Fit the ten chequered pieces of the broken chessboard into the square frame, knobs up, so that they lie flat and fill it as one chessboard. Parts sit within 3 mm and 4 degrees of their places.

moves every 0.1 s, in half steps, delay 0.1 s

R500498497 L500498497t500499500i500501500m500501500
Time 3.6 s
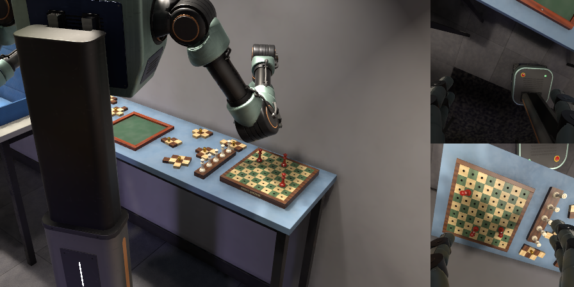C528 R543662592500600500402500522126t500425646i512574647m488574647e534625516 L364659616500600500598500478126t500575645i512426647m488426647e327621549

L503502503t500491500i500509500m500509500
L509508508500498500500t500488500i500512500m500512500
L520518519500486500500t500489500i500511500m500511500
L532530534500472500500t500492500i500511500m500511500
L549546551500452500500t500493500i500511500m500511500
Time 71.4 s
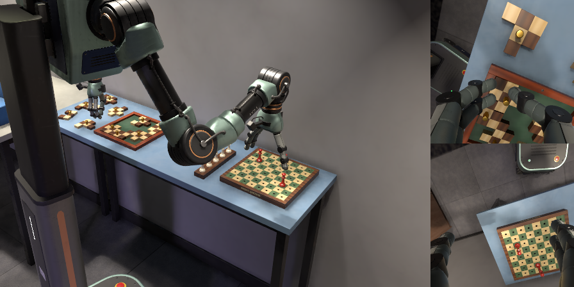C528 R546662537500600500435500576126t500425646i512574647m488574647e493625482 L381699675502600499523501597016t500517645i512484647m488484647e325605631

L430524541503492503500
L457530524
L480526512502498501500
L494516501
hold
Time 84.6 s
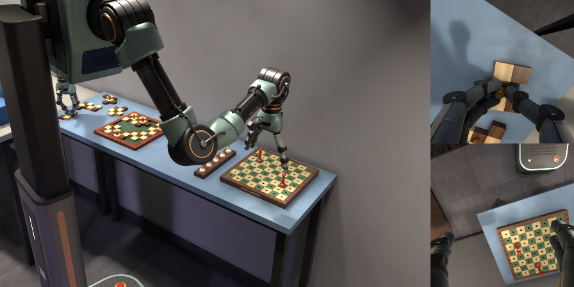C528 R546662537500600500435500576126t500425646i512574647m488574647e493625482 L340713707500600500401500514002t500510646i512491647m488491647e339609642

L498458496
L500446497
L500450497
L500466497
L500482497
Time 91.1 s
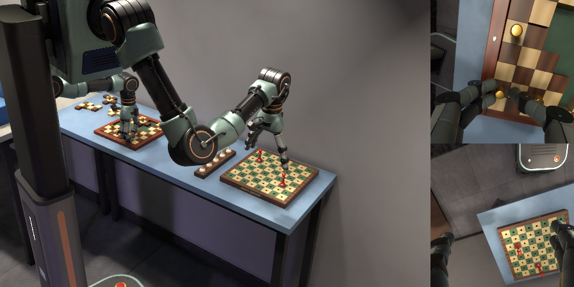C528 R546662537500600500435500576126t500425646i512574647m488574647e493625482 L420712649499600497542503591016t500518645i512484646m488484647e362636600

L498480499503500500500t500500501
L497468500t500499500
L498468499504500498500t500498500
L498474499
L498484499
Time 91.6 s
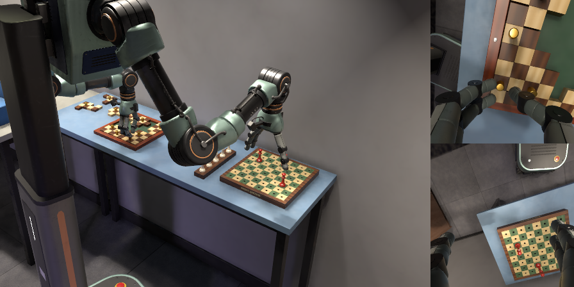C528 R546662537500600500435500576126t500425646i512574647m488574647e493625482 L420707649500600500542500591016t500517646i512484646m488484647e360636600

hold
hold
hold
B499503498
B496511493
B492523486
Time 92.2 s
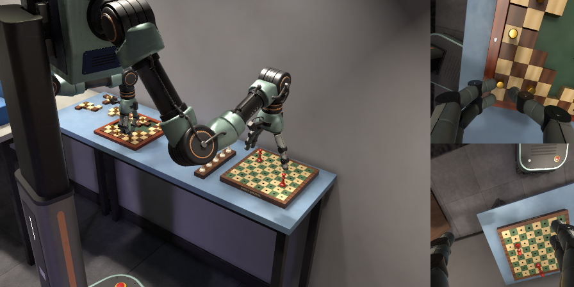C528 R546662537500600500435500576126t500425646i512574647m488574647e492625482 L421705649500600500542500591015t500516646i512484646m488484647e359635600

B488536479
B485548473
B482557467
B481561464
B480564461
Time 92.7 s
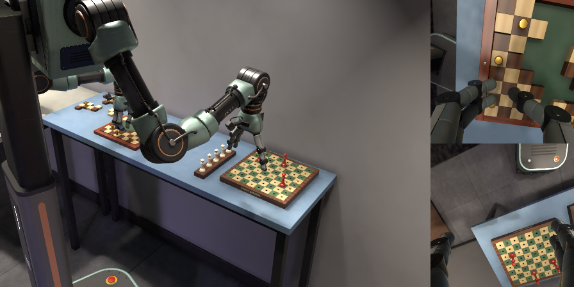C528 R528662537500600500442500581126t500425646i512574647m488574647e471625486 L412705658500600500549500587015t500516646i512484646m488484647e347635614

B481563462
B481561464
B483555467
B485547472
B489536478
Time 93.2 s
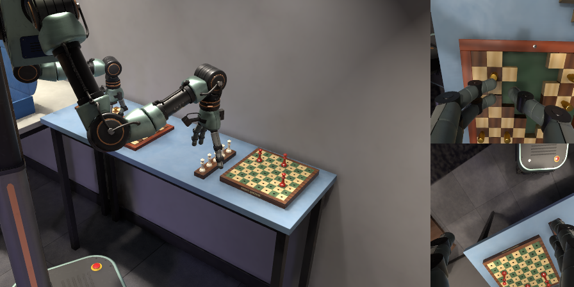C528 R499662539500600500453500588126t500425646i512574647m488574647e436625496 L401705675500600500560500580015t500516646i512484646m488484647e331635639

B492525485
B496511493
hold
hold
hold
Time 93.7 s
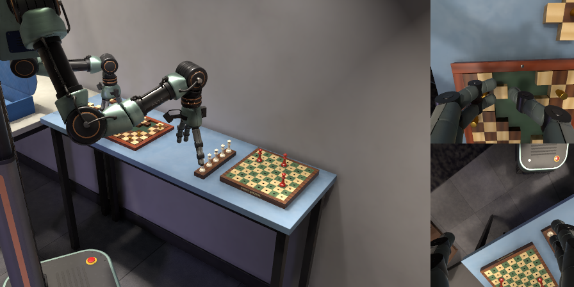C528 R489662541500600500457500590126t500425646i512574647m488574647e424625501 L397705681500600500564500577015t500516646i512484646m488484647e325635648

hold
hold
hold
hold
hold
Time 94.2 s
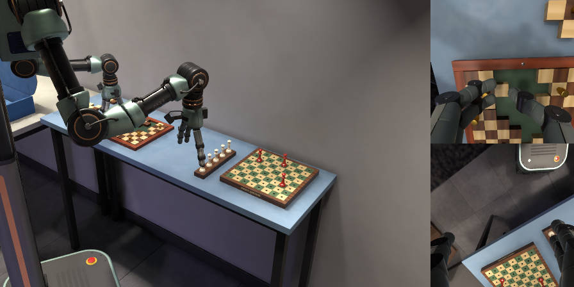C528 R489662541500600500457500590126t500425646i512574647m488574647e424625501 L397705681500600500564500577015t500516646i512484646m488484647e325635648

hold
hold
L497488503
L494478511
L486470535500496500500
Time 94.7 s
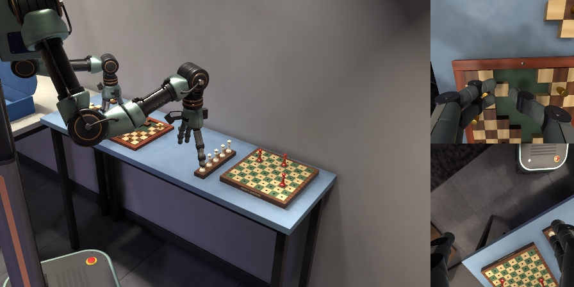C528 R490662540500600500457500590126t500425646i512574647m488574647e424625501 L397705681500600500564500577015t500516646i512484646m488484647e325635649

L479470563500490500500
L472478596500484500500
L466490620500480500500
L461498631500478500500
L460498633500476500500
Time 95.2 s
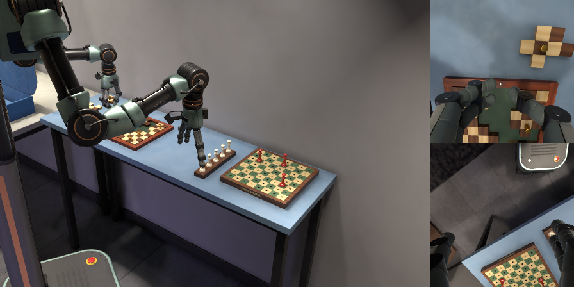C528 R490662540500600500457500590126t500425646i512574647m488574647e424625501 L392699699500600500556500583015t500516646i512484646m488484647e320629668

L461498631501476498500
L460496633501476498500
L461498629501478498500
L462502624500478500500
L469514607502482501500
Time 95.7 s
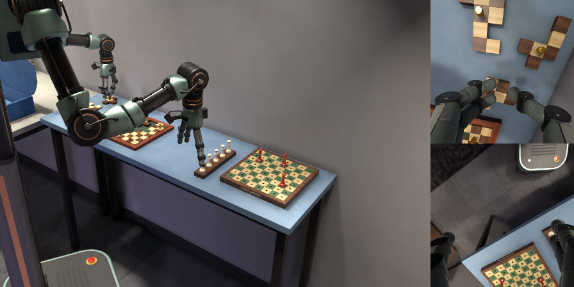C528 R490662541500600500457500590126t500425646i512574647m488574647e424625501 L382699733500600500538500593015t500516646i512484646m488484647e321617688

L476526582503488500500
L484530544
L492524516
L496514502
hold
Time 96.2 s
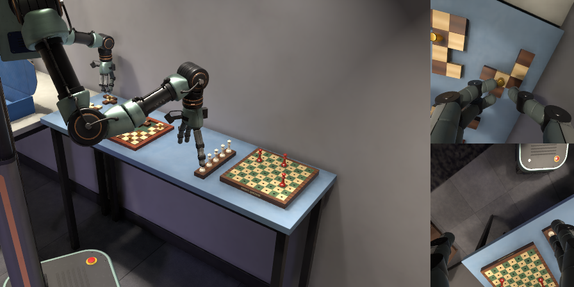C528 R490662541500600500457500590126t500425646i512574647m488574647e424625501 L377705752500600500529500596015t500516646i512484646m488484647e332616693

hold
L500498497500500500500
L500500497
L500504500
L500512500
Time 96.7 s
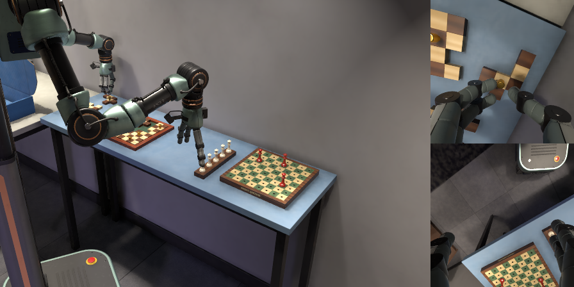C528 R490662541500600500457500590126t500425646i512574647m488574647e424625501 L377706752500600500529500596015t500516646i512484646m488484647e333616693

L500524500
L498532499
L500528497
L500518497
hold
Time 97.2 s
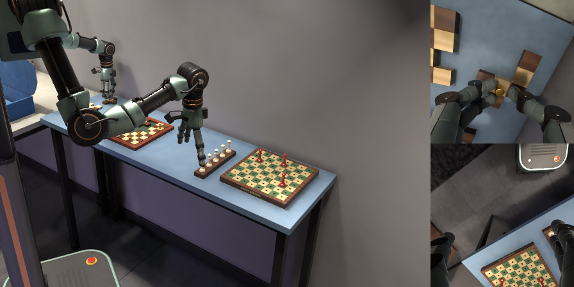C528 R490662541500600500457500590126t500425646i512574647m488574647e424625501 L377713752500600500529500596015t500516646i512484646m488484647e338617692

hold
L498498499
Lt500495500i500504500m500504500
Lt500494500m500505500
Lt500494500i500505500m500505500
Lt500494500i500505500m500505500
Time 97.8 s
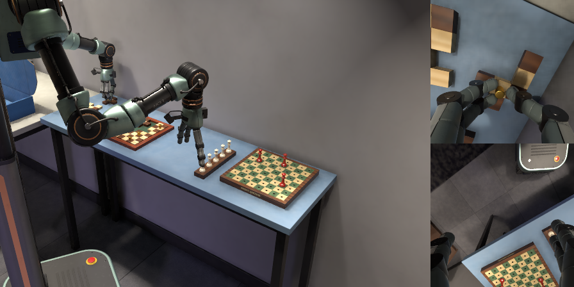C528 R490662541500600500457500590126t500425646i512574647m488574647e424625501 L377713752500600500529500596009t500513646i512487646m488487647e340617692

Lt500494500i500505500m500505500
Lt500500499i500499500m500506500
Lt500497498i500502499m500502499
Lt500495497i500503498m500503498
L498496499t500494498
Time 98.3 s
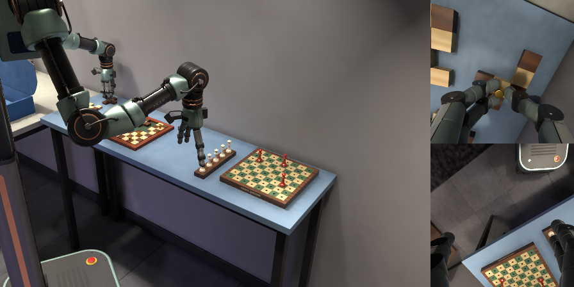C528 R490662541500600500457500590126t500425646i512574647m488574647e424625501 L377713752500600500529500596003t500510646i512489647m488492648e340617692

L498488499
L498476499i500503499
L498460499
L497448497
L498450499
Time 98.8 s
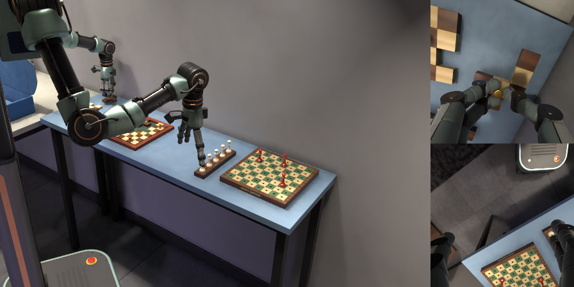C528 R490662541500600500457500590126t500425646i512574647m488574647e424625501 L377709752500600500529500596001t500509646i512489647m488491647e336617692

L498464499
L498482499
hold
hold
hold
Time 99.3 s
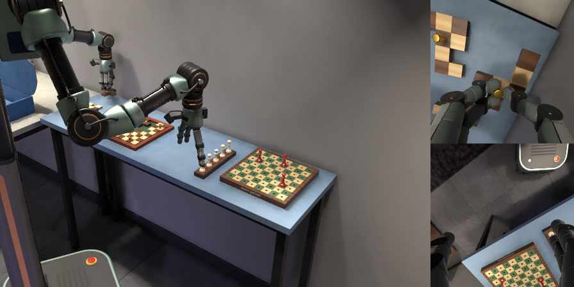C528 R490662541500600500457500590126t500425646i512574647m488574647e424625501 L377702752500600500529500596001t500508646i512489647m488491647e330615693

hold
hold
L500496497
hold
hold
L497498497
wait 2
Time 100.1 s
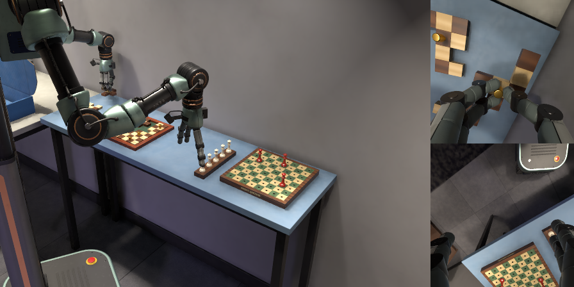C528 R490662541500600500457500590126t500425646i512574647m488574647e424625501 L377702752500600500529500596001t500508646i512489647m488491647e330615693

L502490494
L505482488500498500500
L513478469500488500500
L522478448500474500500
L533484423502450501500
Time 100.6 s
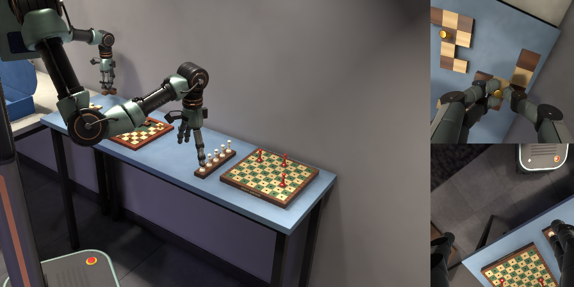C528 R490662541500600500457500590126t500425646i512574647m488574647e424625501 L378700749500600500526500597001t500508646i512489647m488491647e327615693

L541490407502430501500
L547496396503418500500
L550498396503412500500
L550498393502410501500
L550498393500410500500
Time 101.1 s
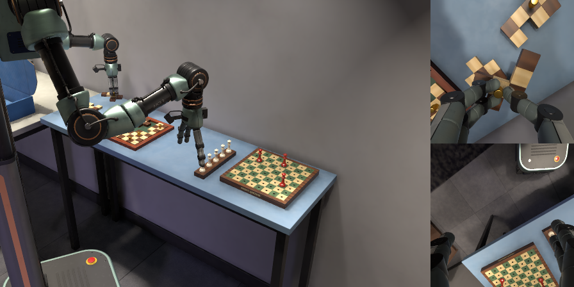C528 R490662541500600500457500590126t500425646i512574647m488574647e424625501 L389698726499600502466497594001t500508646i512489647m488491647e324622683

L548498395502412501500
L548500395502414501500
L549506397502426501500
L545518405499442502500
L533534429499468502500
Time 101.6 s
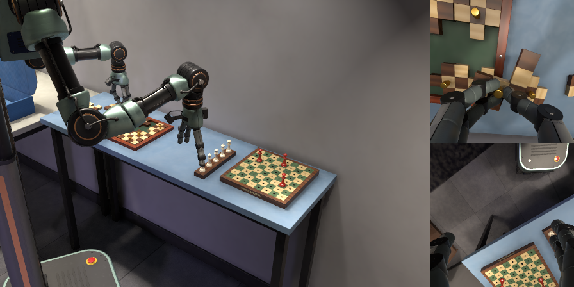C528 R490662541500600500457500590126t500425646i512574647m488574647e424625501 L402698699496600502411496546001t500508646i512489647m488491647e333633663

L519546458500488500500
L506540484
L499528494
L496512502
hold
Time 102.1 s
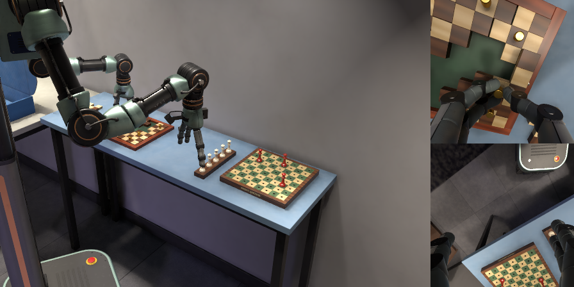C528 R490662540500600500457500590126t500425646i512574647m488574647e424625501 L407708689496600501405495532001t500508646i512489647m488491647e339636653

hold
L498498499
hold
L497498500496500499500
L497498500494500498500
L496500502
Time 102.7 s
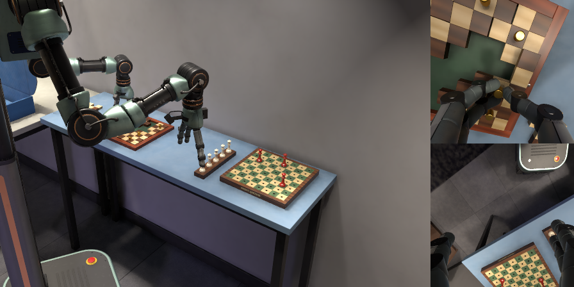C528 R490662540500600500457500590126t500425646i512574647m488574647e424625501 L407708689496600500405496532001t500508646i512489647m488491647e339636653

L497502500
L498502499
L500502500
L500502500
L498504499
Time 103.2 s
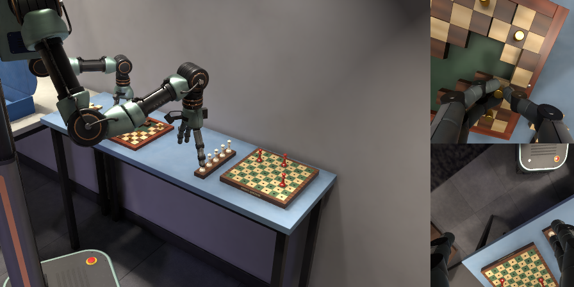C528 R490662540500600500457500590126t500425646i512574647m488574647e424625501 L407709689497600499405497532001t500508646i512489647m488491647e339636654

L498506499
L498508499
L500508500
L499510502500498500500
hold
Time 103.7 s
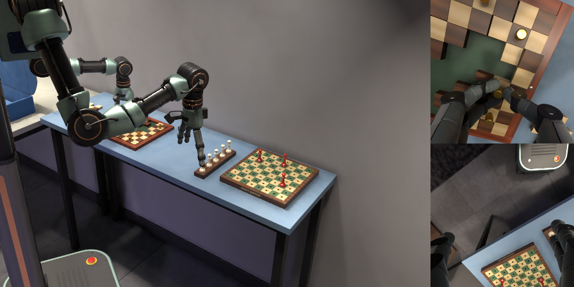C528 R490662541500600500457500590126t500425646i512574647m488574647e424625501 L407711689497600499405497532001t500508646i512489647m488491647e340636654

hold
hold
hold
hold
L497500500
hold
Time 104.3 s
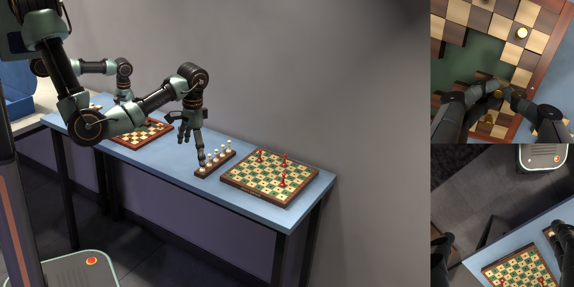C528 R490662540500600500457500590126t500425646i512574647m488574647e424625501 L407712689497600499405497531001t500508646i512489647m488492646e340636654

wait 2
Lt500497498i500503499m500501499
Lt500502500i500500499m500498500
Lt500507500i500497500m500494500
Lt500508500i500496500m500493500
Li500496500m500494500
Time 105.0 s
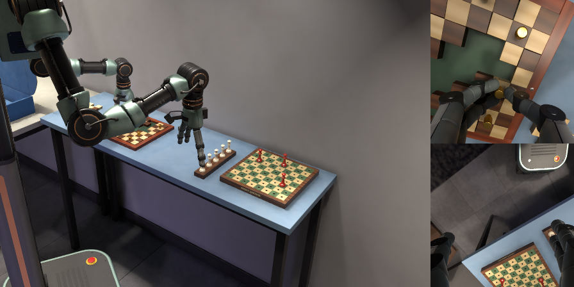C528 R490662540500600500457500590126t500425646i512574647m488574647e424625501 L407712689497600499405497531008t500512646i512487646m488488646e340636654

hold
Li500499500m500499500
hold
L499492502
L497482500
L495466503500504500500
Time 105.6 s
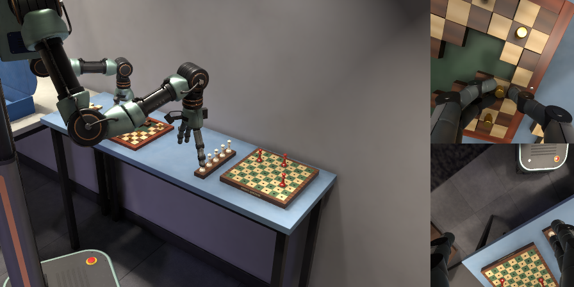C528 R490662540500600500457500590126t500425646i512574647m488574647e424625501 L407711689497600499405497531015t500517645i512484646m488484646e340636654

L492446509500512500500
L486444523500534500500
L477456541501566498500
L469476553500590497500
L466486560498600499500
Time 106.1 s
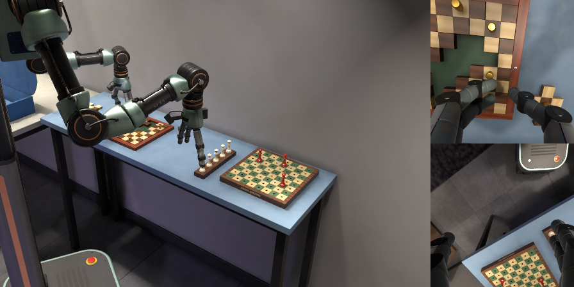C528 R490662540500600500457500590126t500425646i512574647m488574647e424625501 L404700695497600500421498561015t500517645i512484646m488484646e335635659

L466494560498602499500
L466498560500604497500
L466502560500602497500
L467504558498600499500
L469512553498592499500
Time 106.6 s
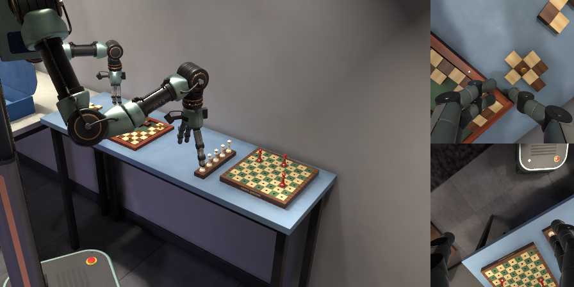C528 R490662541500600500457500590126t500425646i512574647m488574647e424625501 L396700711499600501499499600015t500517645i512484646m488484646e327629673

L476520542498576499500
L481524529500552500500
L489524517500528500500
L495518506
hold
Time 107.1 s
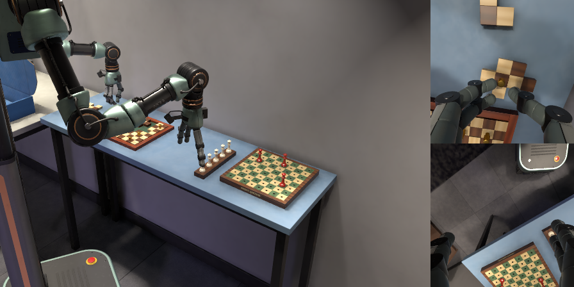C528 R490662541500600500457500590126t500425646i512574647m488574647e424625501 L391705719500600499546501589015t500517645i512484646m488484646e326626678

hold
L498498499
hold
L498502499
L500508500
L500518500
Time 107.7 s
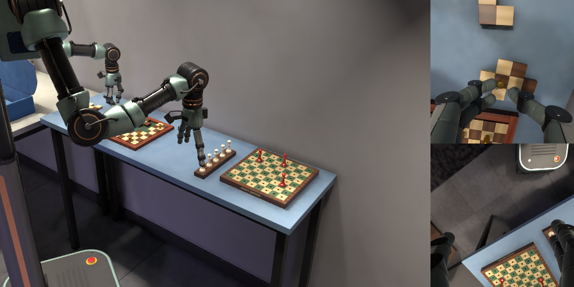C528 R490662541500600500457500590126t500425646i512574647m488574647e424625501 L391706719500600500546500589015t500517645i512484646m488484646e327626678

L499528502
L498530499
L498524499
L498514499
hold
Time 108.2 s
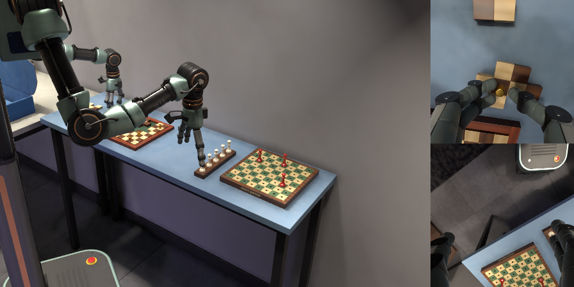C528 R490662541500600500457500590126t500425646i512574647m488574647e424625501 L391713720500600500546501589015t500517645i512484646m488484646e330628676

hold
hold
Lt500495500i500505500m500504500
hold
Lt500495500i500505500m500504500
Lt500495500i500505500m500504500
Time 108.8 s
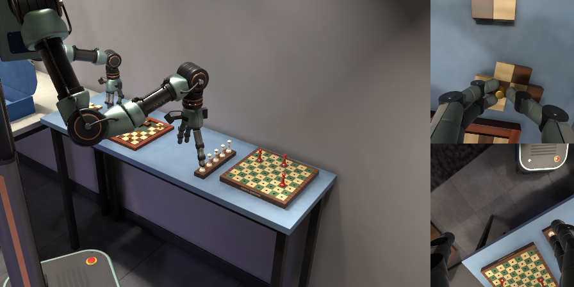C528 R490662541500600500457500590126t500425646i512574647m488574647e424625501 L391713720500600500546500589008t500513645i512488647m488487646e330628676

Lt500495500i500505500m500504500
Lt500500499i500502500m500504500
Lt500498498i500501499m500501499
Lt500496498i500502499m500502499
L498494499m500501499
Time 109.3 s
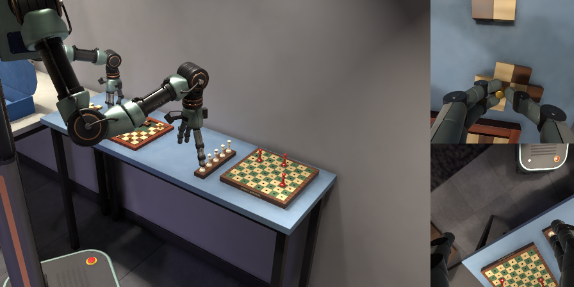C528 R490662541500600500457500590126t500425646i512574647m488574647e424625501 L391713720500600500546500589003t500511645i512491647m488490646e330628676

L498484499
L498468499t500497499m500502499
L498452499m500503499
L498448499
L497460500
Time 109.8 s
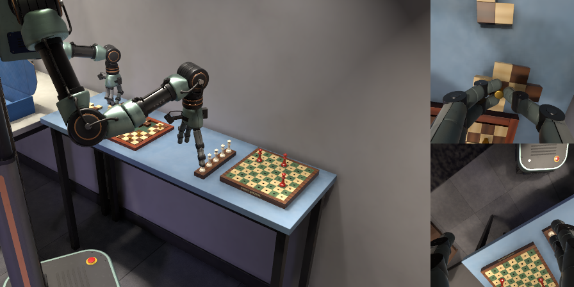C528 R490662541500600500457500590126t500425646i512574647m488574647e424625501 L391706720500600500546500589002t500509645i512491647m488489646e327626677

L499476502
L500488500
hold
hold
hold
L499490494
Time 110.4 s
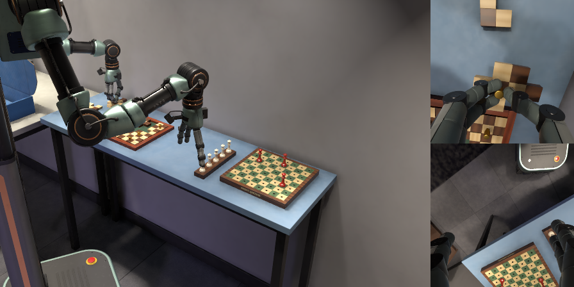C528 R490662541500600500457500590126t500425646i512574647m488574647e424625501 L391702720500600500546500589002t500509645i512491647m488489646e325625679

L504482485501494498500
L516478469503476500500
L522480451502452501500
L534486434500428500500
L537492427502414501500
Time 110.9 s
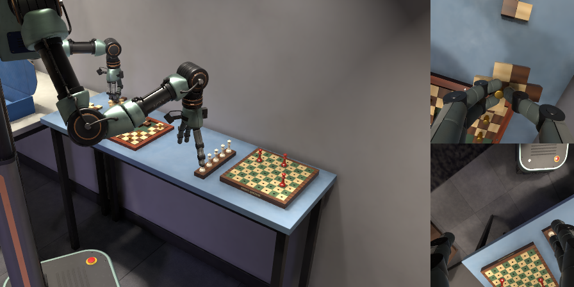C528 R490662541500600500457500590126t500425646i512574647m488574647e424625501 L395698713500600501525499597002t500509645i512491647m488489646e325626676

L540496424500406503500
L538498423500402503500
L538498423500402503500
L538500423499404502500
L541504422500408500500
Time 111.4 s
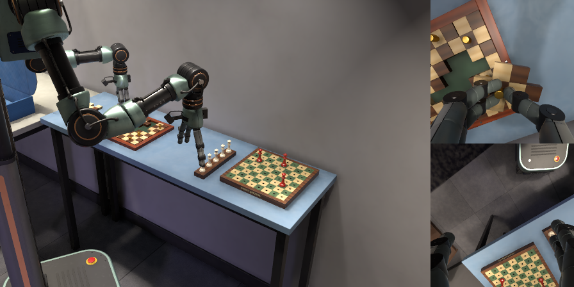C528 R490662541500600500457500590126t500425646i512574647m488574647e424625501 L405698693497600500444498583002t500509645i512491647m488489646e334634660

L541512422499416502500
L533528432499446502500
L524542452
L512544473
L502532491
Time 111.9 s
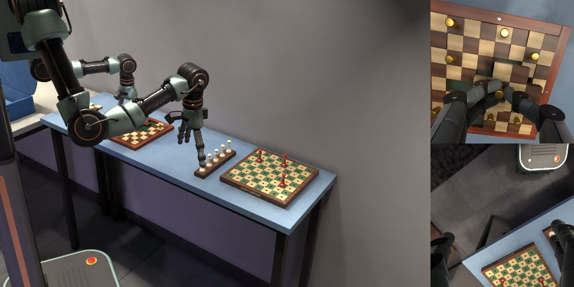C528 R490662540500600500457500590126t500425646i512574647m488574647e424625501 L414705676496600498412498547002t500509645i512491647m488489646e344638644

L497516500
hold
hold
hold
hold
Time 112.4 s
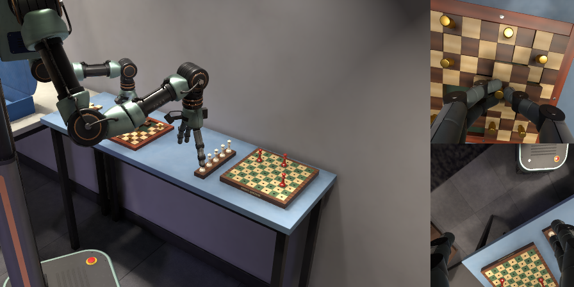C528 R490662540500600500457500590126t500425646i512574647m488574647e424625501 L414708676497600498412498547002t500509645i512491647m488489646e345638643

L497498500501498498500
hold
L497500500
L498502499
L498502499
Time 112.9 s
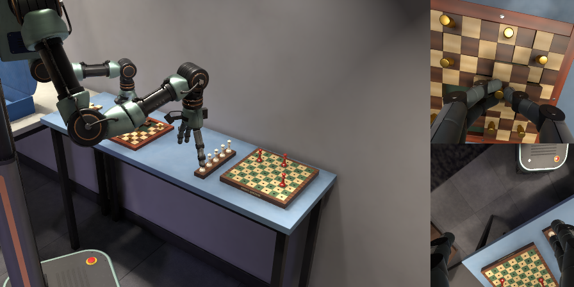C528 R490662540500600500457500590126t500425646i512574647m488574647e424625501 L414708676497600499412498547002t500509645i512491647m488489646e345638643

L500502500
L499502502
L497504500
L497506500
L497508500
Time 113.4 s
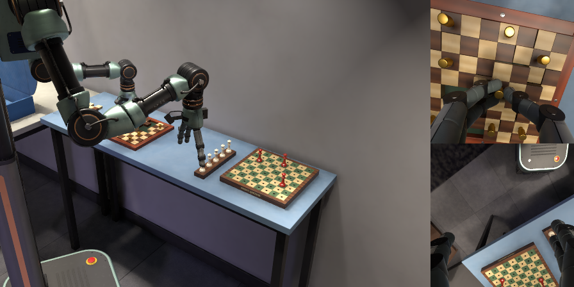C528 R490662540500600500457500590126t500425646i512574647m488574647e424625501 L414710676497600499412498547002t500509645i512491647m488489646e345638643

L498510499
L498510499
hold
L497500500
hold
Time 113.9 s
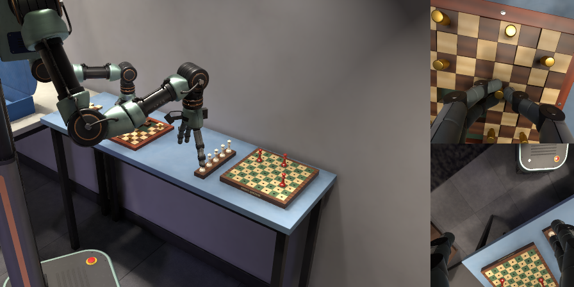C528 R490662540500600500457500590126t500425646i512574647m488574647e424625501 L414712676497600499412498547002t500509645i512491647m488489646e345638643

hold
Lt500499500i500501499m500502499
Lt500501500i500501500m500501500
Lt500501500i500498500m500498500
Lt500503500i500497500m500497500
Lt500504500i500495500m500495500
Lt500504500i500495500
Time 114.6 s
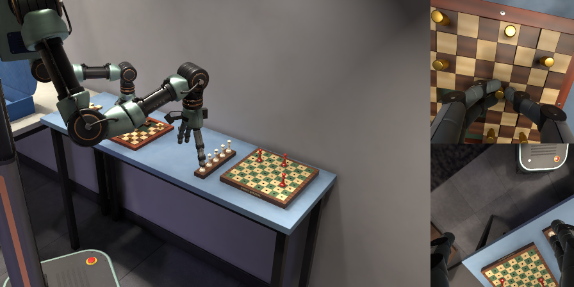C528 R490662540500600500457500590126t500425646i512574647m488574647e424625501 L414712676497600499412498547007t500512645i512489647m488487646e345638643

Lt500503500i500496500
Lt500502500m500499500
L497494500
L497482500t500501500
L492464504500502500500
